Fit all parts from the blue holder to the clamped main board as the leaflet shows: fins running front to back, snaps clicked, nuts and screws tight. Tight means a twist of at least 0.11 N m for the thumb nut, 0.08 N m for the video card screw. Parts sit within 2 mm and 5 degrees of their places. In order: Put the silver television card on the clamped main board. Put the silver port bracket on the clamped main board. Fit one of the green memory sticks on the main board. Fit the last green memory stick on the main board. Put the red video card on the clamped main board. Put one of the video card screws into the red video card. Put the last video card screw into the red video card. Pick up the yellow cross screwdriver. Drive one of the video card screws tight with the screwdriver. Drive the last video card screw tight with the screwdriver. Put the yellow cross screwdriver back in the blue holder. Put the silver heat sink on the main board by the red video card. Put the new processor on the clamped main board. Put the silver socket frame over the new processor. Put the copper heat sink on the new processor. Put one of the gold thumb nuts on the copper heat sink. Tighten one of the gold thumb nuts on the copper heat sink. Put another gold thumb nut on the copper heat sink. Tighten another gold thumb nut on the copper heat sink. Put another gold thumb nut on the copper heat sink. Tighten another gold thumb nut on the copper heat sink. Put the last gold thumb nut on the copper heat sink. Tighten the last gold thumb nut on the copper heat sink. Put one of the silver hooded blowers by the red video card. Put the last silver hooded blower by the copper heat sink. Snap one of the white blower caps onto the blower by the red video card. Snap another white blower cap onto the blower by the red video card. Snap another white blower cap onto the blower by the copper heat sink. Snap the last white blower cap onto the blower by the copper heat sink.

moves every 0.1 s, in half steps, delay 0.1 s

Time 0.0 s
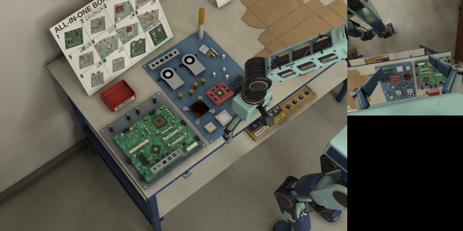C563 R547821403501600500427501432138e618701400

hold
B501502499
B503506498
B505511497
B507517495
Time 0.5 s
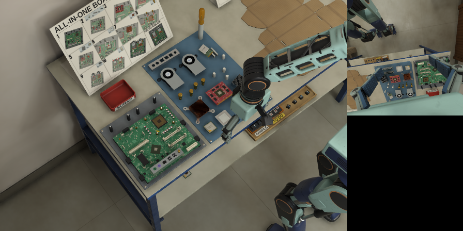C563 R546821403501600500427501432138e617701400

B510522493
B512527491
B513530491
B514532490
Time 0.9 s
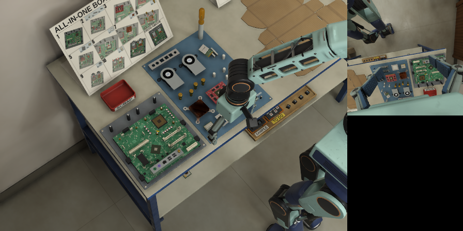C563 R535821402501600500425501434138e608701397

B515534489
B516535489
B516536489
B516534489
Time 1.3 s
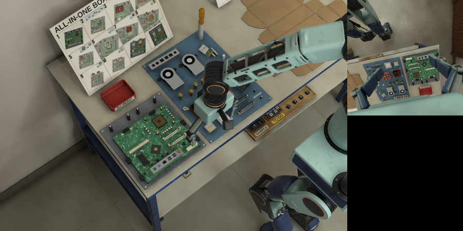C563 R520821401501600500423501436138e592701394

B514531490
B513529490
B511526491
B509521493
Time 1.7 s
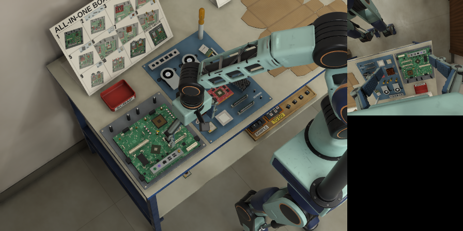C563 R505821400501600500421501438138e577701391

B507516495
B505510497
B502504499
hold
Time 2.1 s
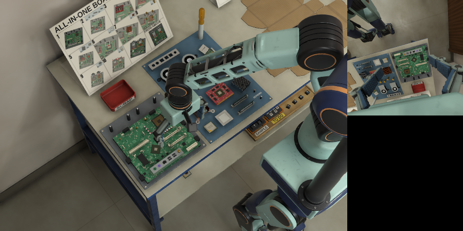C563 R499822400501600500420501440138e570701389

hold
hold
hold
hold
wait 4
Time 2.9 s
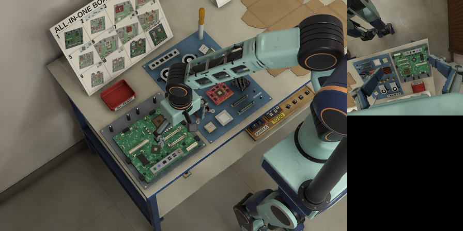C563 R499821400501600500420501440138e570701389

R500486500
R501474504500498500500
R506480524499490498500
R508500547496480498460
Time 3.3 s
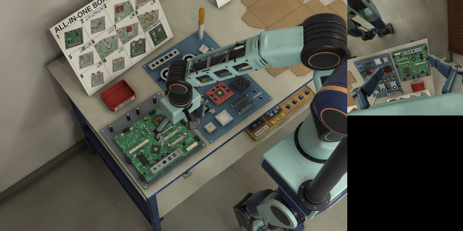C563 R500818401501600500421501438138e571701389

R511524573494470495460
R515538592495464494460
R518542602495460494460
R520540598495458494460
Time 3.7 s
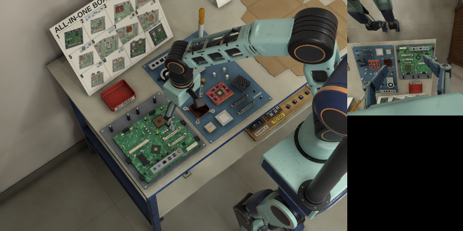C563 R502823417505600496438500421106e567702395

R520542598497458492460
R517542598497458492460
R519542599498458491500
R520542601498458491500
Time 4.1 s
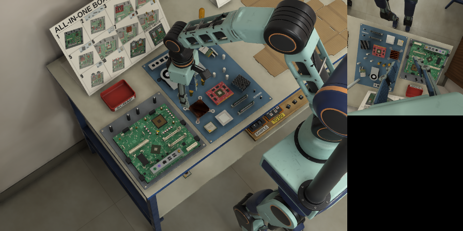C563 R507833439513599495467499406048e557708405

R519540597498458491500
R519542599501458492500
R519542599501458492500
R519540599501458492500
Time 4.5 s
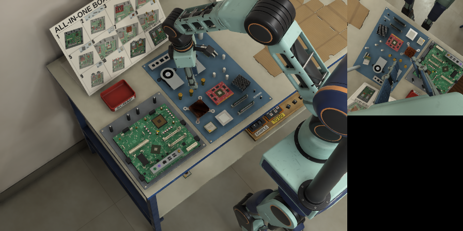C563 R511842461521598498498498400044e549717418

R520542601503458490500e473546544
R517542598504458492500e477544538
R517542598504456492500
R517540601505458491500
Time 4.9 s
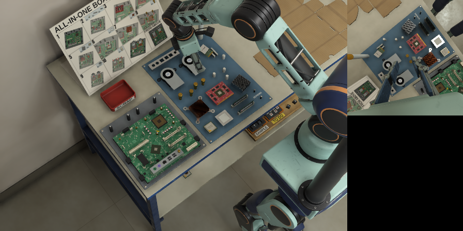C563 R515851483527596505529497404044e544727429

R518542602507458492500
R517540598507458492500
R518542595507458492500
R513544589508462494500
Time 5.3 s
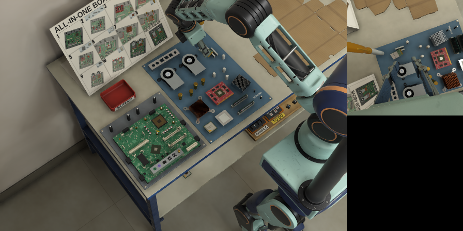C563 R519860505530594517557496418044e542738439

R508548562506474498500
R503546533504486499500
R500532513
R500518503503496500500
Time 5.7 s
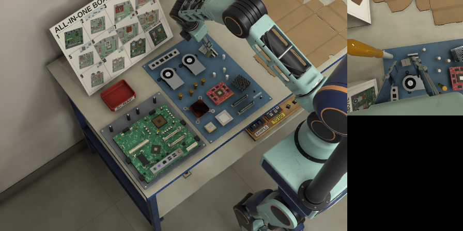C563 R521870516530592524570496429044e541748446

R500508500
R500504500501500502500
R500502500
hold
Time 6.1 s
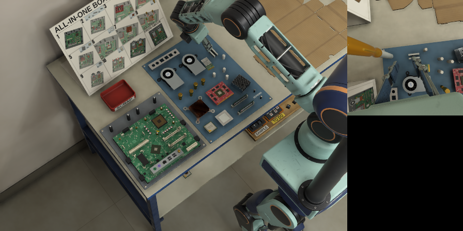C563 R521872517529592525571497429044e540749446

hold
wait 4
R503496488493506508500
R509492473485512517500
R517492457476518531500
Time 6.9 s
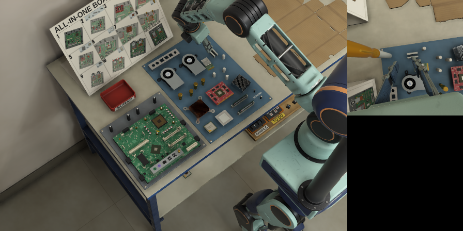C563 R522871515526594521569498427044e541748447

R520496447471524540500
R515500458476520534500
R509504473484514522500
R502508486491508512500
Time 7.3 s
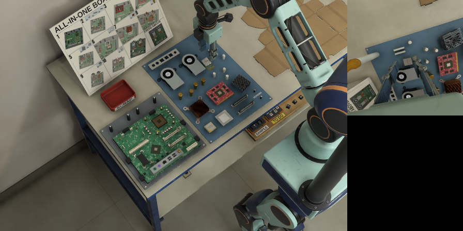C563 R525871505504600503558500419044e558739454

R502508496
R500508497
hold
hold
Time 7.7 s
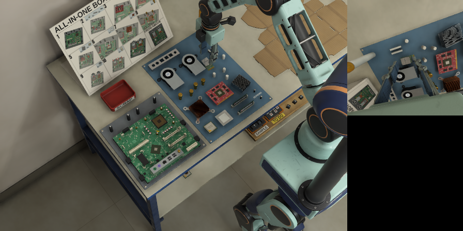C563 R525873504501600500556500417044e561739457

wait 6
R498518497497498500500
R494536495496498498500
R495536496
R499522498
